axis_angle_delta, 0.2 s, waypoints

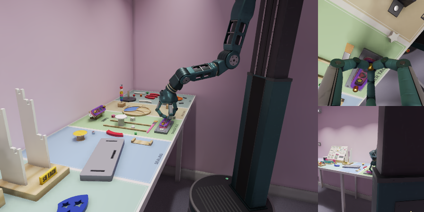R 446 12 28, -1 0 -100, -87 49 1, 11, tips 0 -15 136, 12 7 136, -11 6 136. Base. Camera 710 1043 428, -20 -93 -30, -98 20 3

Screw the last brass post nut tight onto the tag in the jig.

position: 0.0 0.1 0.0; rotation: 0.00 0.00 -1.00 25.4; gripper: 0.0; thumb: 0.0 0.4 -0.2; index: -0.4 -0.2 -0.3; middle: 0.3 -0.2 -0.2
base: 0.0 0.0 0.0
